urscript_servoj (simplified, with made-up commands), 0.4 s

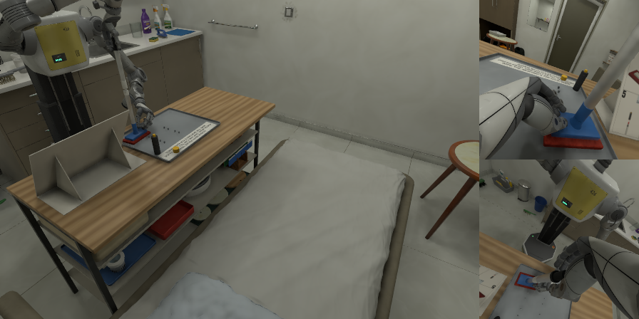R joints 105 37 -65 87 132 -104 -90, 560 -8 1296, 26 -4 -97, -95 15 -26, 35, tips 14 25 134, 25 77 135, 7 77 135, -11 77 131. L joints 10 30 -51 107 -15 -35 114, 558 35 871, 25 -78 -57, -95 -30 -1, 9, tips 16 -38 135, 25 -64 136, 8 -62 134, -11 -44 71. Torso joints 811. Base. Camera 1726 -876 1630, -41 70 -58, 86 51 0
right: servoj([1.8332, 0.6372, -1.1327, 1.5115, 2.2966, -1.8230, -1.5651])
right: rq_move(168)
right: set_thumb([0.014, 0.025, 0.134])
right: set_index([0.025, 0.077, 0.135])
right: set_middle([0.007, 0.077, 0.135])
right: set_ring([-0.011, 0.077, 0.131])
left: servoj([0.1682, 0.5164, -0.8831, 1.8704, -0.2649, -0.6162, 1.9886])
left: rq_move(232)
left: set_thumb([0.016, -0.038, 0.135])
left: set_index([0.025, -0.064, 0.136])
left: set_middle([0.008, -0.062, 0.134])
left: set_ring([-0.011, -0.044, 0.071])
set_torso([0.811])
set_base([0.000, 0.000, 0.0000])

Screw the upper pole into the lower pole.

right: servoj([1.8305, 0.6398, -1.1320, 1.5035, 2.2950, -1.8301, -1.5739])
right: rq_move(169)
right: set_thumb([0.014, 0.025, 0.135])
right: set_middle([0.007, 0.076, 0.135])
left: servoj([0.1688, 0.5111, -0.8897, 1.8537, -0.2554, -0.6182, 1.9886])
left: rq_move(227)
left: set_thumb([0.017, -0.038, 0.135])
left: set_middle([0.005, -0.066, 0.139])
set_torso([0.810])
set_base([0.000, 0.000, -0.0001])
